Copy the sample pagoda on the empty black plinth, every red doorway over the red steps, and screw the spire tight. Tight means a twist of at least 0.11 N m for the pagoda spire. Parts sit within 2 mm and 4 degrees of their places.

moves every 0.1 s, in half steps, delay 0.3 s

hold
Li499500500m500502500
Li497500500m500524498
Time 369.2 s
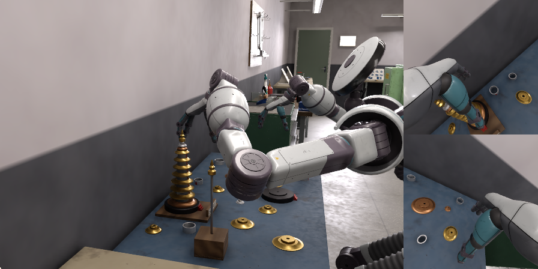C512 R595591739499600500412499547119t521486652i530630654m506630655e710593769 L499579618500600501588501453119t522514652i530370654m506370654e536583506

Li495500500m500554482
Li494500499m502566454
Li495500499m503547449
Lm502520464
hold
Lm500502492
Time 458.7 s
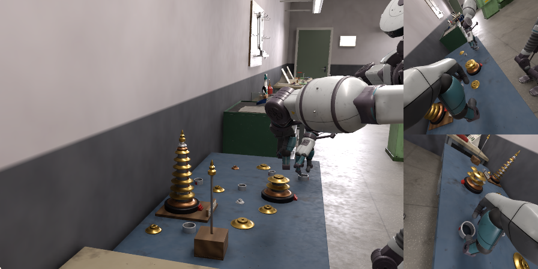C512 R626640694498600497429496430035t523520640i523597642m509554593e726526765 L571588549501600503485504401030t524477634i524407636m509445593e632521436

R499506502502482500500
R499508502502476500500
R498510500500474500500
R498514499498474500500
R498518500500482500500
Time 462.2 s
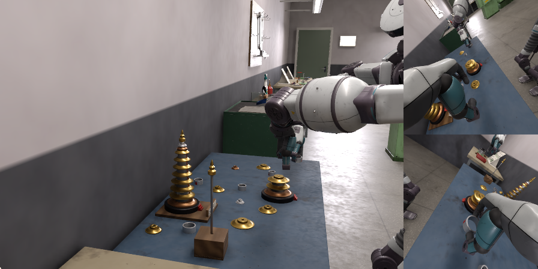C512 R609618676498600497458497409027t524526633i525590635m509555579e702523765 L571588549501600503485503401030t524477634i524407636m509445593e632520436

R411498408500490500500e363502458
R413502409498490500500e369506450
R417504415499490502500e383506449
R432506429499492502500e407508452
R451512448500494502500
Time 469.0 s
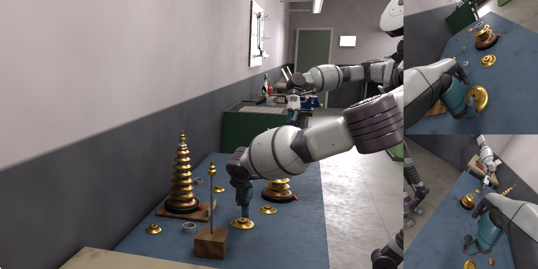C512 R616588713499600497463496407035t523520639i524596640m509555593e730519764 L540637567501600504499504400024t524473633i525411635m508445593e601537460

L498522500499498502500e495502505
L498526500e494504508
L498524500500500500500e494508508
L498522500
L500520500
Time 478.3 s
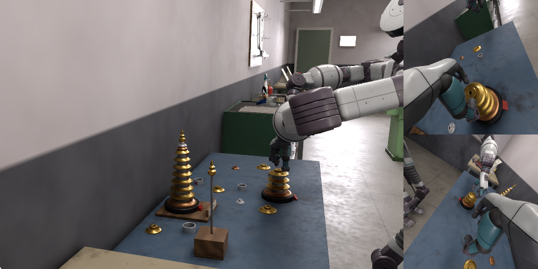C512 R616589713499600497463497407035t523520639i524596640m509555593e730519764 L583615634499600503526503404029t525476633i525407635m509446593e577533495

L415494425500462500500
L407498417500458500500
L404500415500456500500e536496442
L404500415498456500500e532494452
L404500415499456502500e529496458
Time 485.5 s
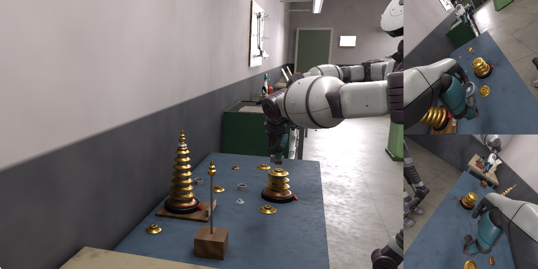C512 R616589713499600497463497407035t523520639i524596640m509555593e730519764 L568591574499600503490503401024t524473633i525412635m509444578e615519446

L518530613500564498500e396518635
L516528613500562500500e407522641
L516530613500562500500e417528648
L516528611500562500500e429528654
L516528611500562500500e441526661
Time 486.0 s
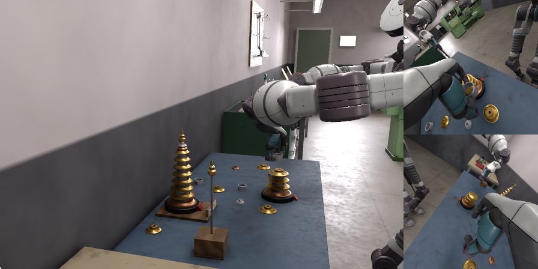C512 R616589713499600497463497407035t523520639i524596640m509555593e730519764 L573598603502600502437503423024t524473633i525412635m509444578e587523475

L515528609500560500500e454524663
L516526603500558500500e468522655
L515528583500548500500e481520632
L510526561500534502500e492514598
L504520534500520502500
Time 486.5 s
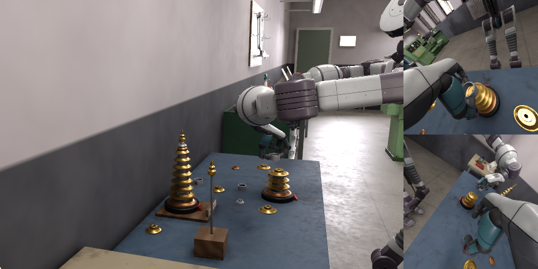C512 R616589713499600497463497407035t523520639i524596640m509555593e730519764 L578606635504600501403504474024t524473633i525412635m509444578e568532525

L501512514
hold
hold
hold
hold
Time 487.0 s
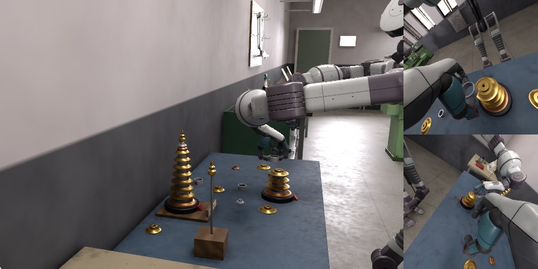C512 R616589713499600497463497407035t523520639i524596640m509555593e730519764 L579611644504600500400504492024t524473633i525412635m509444578e567535539

hold
L500500500500502500500
hold
hold
L503502495
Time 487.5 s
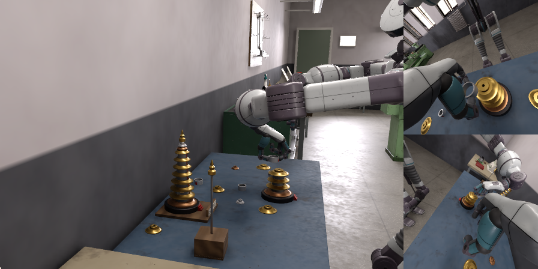C512 R616589713499600497463497407035t523520639i524596640m509555593e730519764 L579611644504600500400504492024t524473633i525412635m509444578e567535539

L506504488500502500500
L509508477500506500500
L514512470500510500500
L516514470500510500500
L514516472500508500500
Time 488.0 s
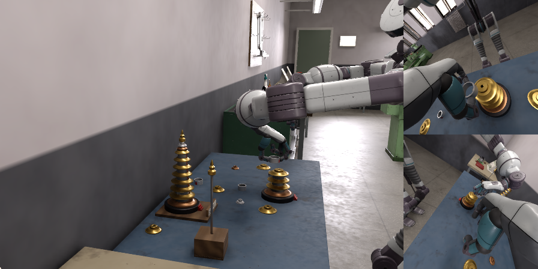C512 R616589713499600497463497407035t523520639i524596640m509555593e730519764 L580611642504600500400504493024t524473633i525412635m509444578e567535539

L510516479e501500487
L506516488
L503514495
L503516497
L500516498
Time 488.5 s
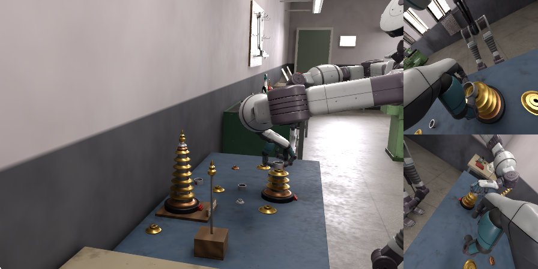C512 R616588713499600497463497407035t523520639i524596640m509555593e730519764 L583616635503600500400503500024t524473633i525412635m509444578e568536533

L500514498
L500510500
L500506500
hold
hold
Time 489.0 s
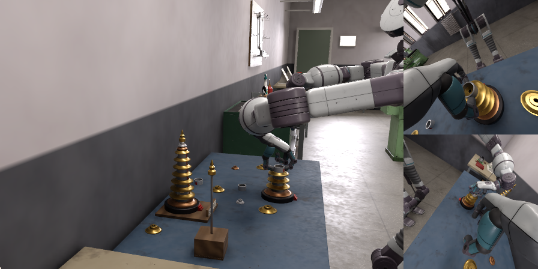C512 R616589713499600497463497407035t523520639i524596640m509555593e730519764 L584619635504600500400504500024t524473633i525412635m509444578e568539533

Lt501497499i501504499
Lt500500501i500501500
Lt500501500i500499500
hold
Lt500501500i500499500
Lt500502500
Lt498506504i499495502m500500501
L500502500t497506505i498494504m500501506
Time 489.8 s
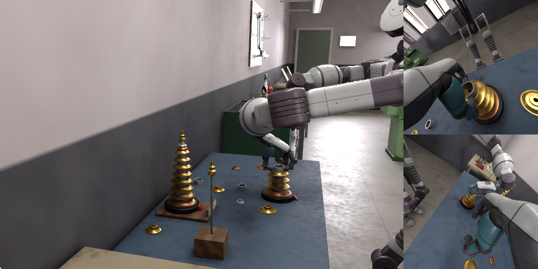C512 R616589713499600497463497407035t523520639i524596640m509555593e730519764 L584620635503600500400503500026t524474633i525410635m509444578e568539533

R500500500 Lt497506505i499496503m500502509
Lt497506504m500502509
Lt498507504i500501500m500500507
L498506500i500501499m500499505
L500498502500496498500t500500501
L500494500500488500500t502498499m500500502
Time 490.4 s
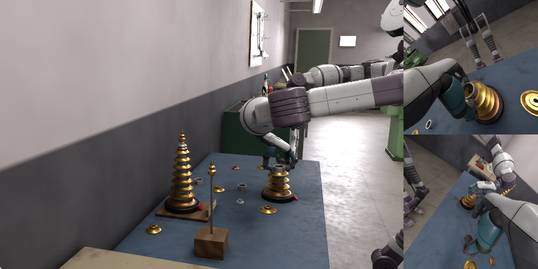C512 R616588713499600497463497407035t523520639i524596640m509555593e730519764 L584619635503600500400503500033t521479638i524404639m509447588e568538533

L500494500500474500500t503497498m500500501e502494473
L500496498500458500500
L498498499500448500500t501499498
L498500499500442500500t500499499e510498436
L498498500502438500500
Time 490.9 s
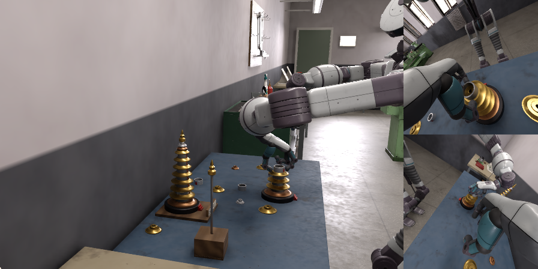C512 R616588713499600497463496407035t523520639i524596640m509555593e730519764 L584619635503600500402503481033t523479638i524405638m509446593e568538528

L500498500502438500500e513490431
L500500498502438500500
L500498498502438501500e515480439
L500498498502436501500
L500498498502436501500e510462455
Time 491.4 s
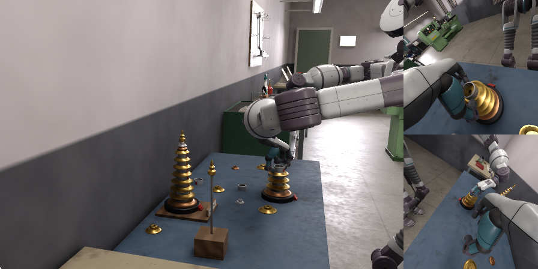C512 R616589713499600497463497407035t523520639i524596640m509555593e730519764 L583619635503600501426503433032t523478637i524405638m509446593e571537512

L501502498502440501500
L500498498502444501500
L502498500502448501500e510494471
L502498500502450501500e515526468
L500500500502454501500
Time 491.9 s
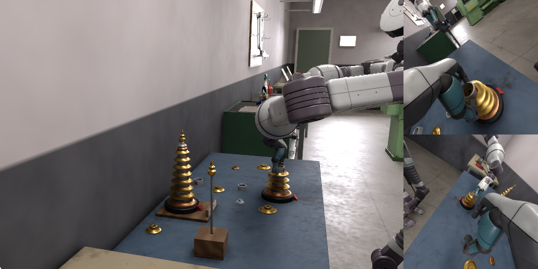C512 R616589713499600497463497407035t523520639i524596640m509555593e730519764 L583619634501600502468502405032t523478637i524405638m509446593e573529503

L498498499502466501500
L500500500500480502500
hold
L500500500500498500500
hold
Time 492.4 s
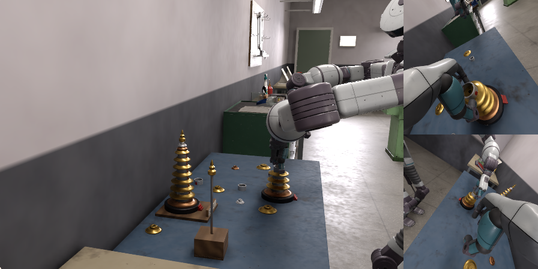C512 R616588713499600497463497407035t523520639i524596640m509555593e730519764 L583619634500600503506503400032t523478637i524405638m509446593e576533497

hold
L498500500t501498497i501502497
Lt501495497i501505497
Li501505498
Li500504500
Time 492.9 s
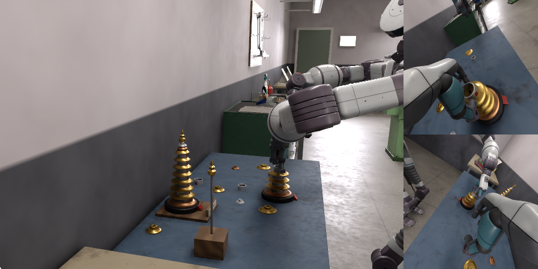C512 R616589713499600497463497407035t523520639i524596640m509555593e730519764 L583619634500600503508503400032t523478636i524406638m509446593e576534496

Lt500503501i501505500
Li500502500
Lt500499500i500502499m500500499
Lt500495499i500504498m500500496
L500500500t500493499i501506498
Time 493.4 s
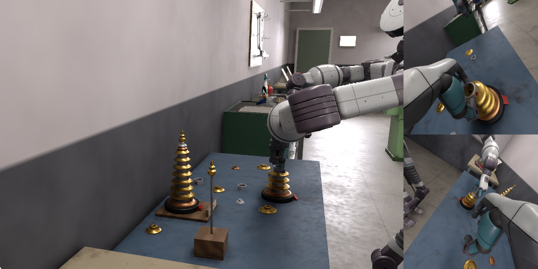C512 R616589713499600497463497407035t523520639i524596640m509555593e730519764 L583619634500600503508503400027t524476634i525412635m509446593e576534496

L500500500500498500500m500500496
L500498500500492500500t501492497i501507498m500500496
L500498500500484500500i501507498m500500496
L500498500500472500500m500500496
L501498498500464502500m500500496
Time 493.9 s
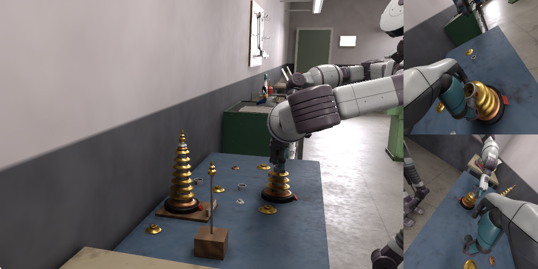C512 R616589713499600497463497407035t523520639i524596640m509555593e730519764 L583619634500600503510503401024t524474634i525414635m509446587e577535496

L500500500500458502500e510540498
L500502500500458502500m500500496
L500504500500466502500
L500506500500478502500
L500504502498488500500t500494498i501508498m500499499
